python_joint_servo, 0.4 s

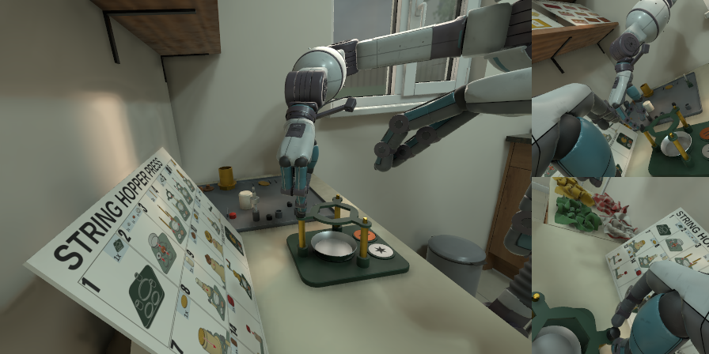R joints 108 43 -105 108 81 -40 7, 666 -26 141, 1 -1 -100, 48 88 0, 4, tips 17 42 152, 30 76 155, 9 56 79. L joints -21 110 15 133 44 2 40, 536 193 233, 26 -36 -90, -51 73 -44, 119, tips 21 14 152, 30 -130 154, 6 -130 154. Torso joints 518. Base. Camera 742 435 344, -1 -95 -30, -100 4 -7
right.servo_j([1.881, 0.747, -1.826, 1.880, 1.417, -0.692, 0.115])
right.gripper.move(0.004)
right.move_thumb(0.017, 0.042, 0.152)
right.move_index(0.030, 0.076, 0.155)
right.move_middle(0.009, 0.056, 0.079)
left.servo_j([-0.359, 1.918, 0.269, 2.317, 0.769, 0.040, 0.703])
left.gripper.move(0.119)
left.move_thumb(0.021, 0.014, 0.152)
left.move_index(0.030, -0.130, 0.154)
left.move_middle(0.006, -0.130, 0.154)
torso.move(0.518)
base.move(0.000, 0.000, 0.000)

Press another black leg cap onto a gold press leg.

right.servo_j([1.912, 0.895, -1.832, 1.961, 1.317, -0.724, 0.290])
right.gripper.move(0.015)
right.move_thumb(0.020, 0.034, 0.153)
right.move_index(0.023, 0.082, 0.155)
right.move_middle(0.008, 0.055, 0.091)
left.servo_j([-0.366, 1.918, 0.272, 2.316, 0.768, 0.040, 0.702])
left.move_thumb(0.021, 0.013, 0.152)
torso.move(0.519)
